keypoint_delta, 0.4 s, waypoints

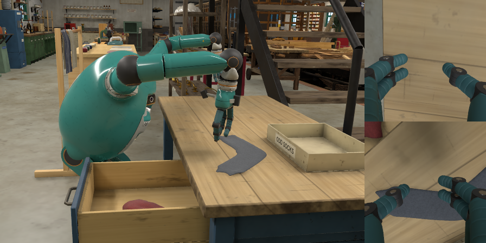R 128 337 1155, -8 99 6, 41 -2 91, 41, tips 0 -32 146, 12 26 147, -12 26 147. L 218 308 2135, 15 99 8, 21 5 -98, 50, tips 0 34 145, 12 -33 147, -12 -33 146. Base. Camera 1240, 0 25 97, 100 -2 0

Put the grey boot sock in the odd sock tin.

R579500541526501495499503485t500504500i500499500m500499500 L500500500501500496499500505t500500500i500500500m500500501 B500500500
